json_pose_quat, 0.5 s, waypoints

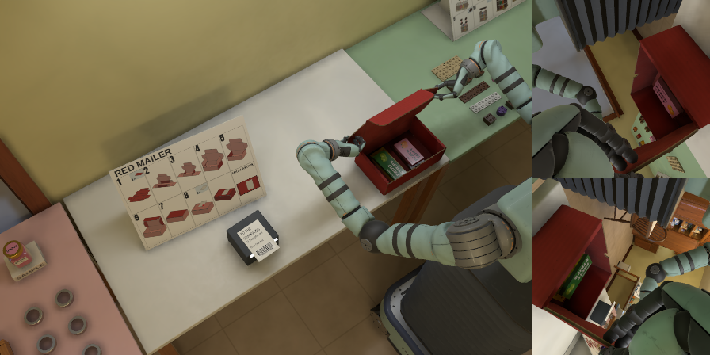R 534 -149 962, 55 70 -46, -79 61 -2, 5, tips 13 28 104, 18 43 106, 3 47 106. L 535 175 963, 56 -69 -46, 78 63 1, 11, tips 12 -25 105, 18 -47 105, 4 -50 105. Base. Camera -116 890 2404, 42 -26 -87, -54 -84 -1
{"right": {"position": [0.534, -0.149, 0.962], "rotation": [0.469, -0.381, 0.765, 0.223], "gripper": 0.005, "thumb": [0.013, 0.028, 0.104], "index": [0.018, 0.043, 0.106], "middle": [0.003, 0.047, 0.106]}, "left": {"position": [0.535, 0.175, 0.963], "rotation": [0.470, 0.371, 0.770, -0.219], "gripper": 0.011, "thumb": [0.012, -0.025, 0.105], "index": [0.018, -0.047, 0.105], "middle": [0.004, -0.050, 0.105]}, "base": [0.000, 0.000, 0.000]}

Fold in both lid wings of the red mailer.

{"right": {"position": [0.502, -0.134, 0.961], "rotation": [0.475, -0.282, 0.820, 0.150], "gripper": 0.000, "thumb": [0.017, 0.061, 0.088], "index": [0.016, 0.025, 0.094], "middle": [0.004, 0.034, 0.099]}, "left": {"position": [0.500, 0.159, 0.962], "rotation": [0.477, 0.272, 0.823, -0.145], "gripper": 0.000, "thumb": [0.017, -0.057, 0.090], "index": [0.016, -0.026, 0.095], "middle": [0.004, -0.040, 0.100]}}
